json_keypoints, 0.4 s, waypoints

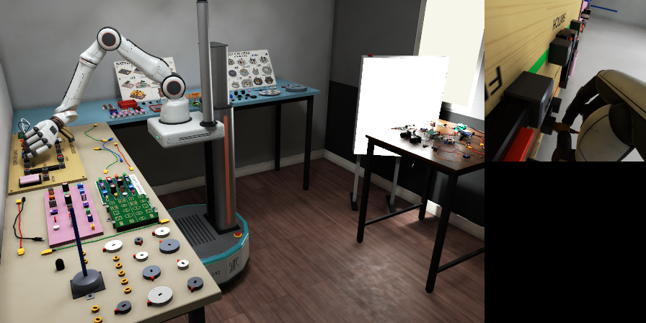R 769 70 900, 90 13 -41, -11 99 8, 1, tips 25 51 153, 27 81 156, 9 64 89, -14 61 79, -31 59 72. Base. Camera 618 1889 1516, -41 -83 -39, -89 45 -2
{"arm": {"points": [660.5, 54.4, 949.7, 769.8, 59.8, 899.3, 767.6, 80.3, 901.0], "thumb": [24.5, 50.7, 153.5], "index": [26.6, 81.1, 156.2], "middle": [9.1, 64.4, 88.7], "ring": [-14.3, 60.8, 79.4], "little": [-31.1, 59.1, 72.4]}, "base": [0.0, 0.0, 0.000]}

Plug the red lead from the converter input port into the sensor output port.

{"arm": {"points": [661.0, 53.8, 944.9, 770.2, 59.4, 894.4, 768.0, 79.2, 896.0], "thumb": [26.8, 65.9, 146.6], "index": [28.9, 65.9, 148.0], "middle": [9.1, 64.4, 88.6], "ring": [-14.5, 61.2, 78.7], "little": [-30.3, 58.7, 72.8]}, "base": [0.3, 0.4, 0.000]}
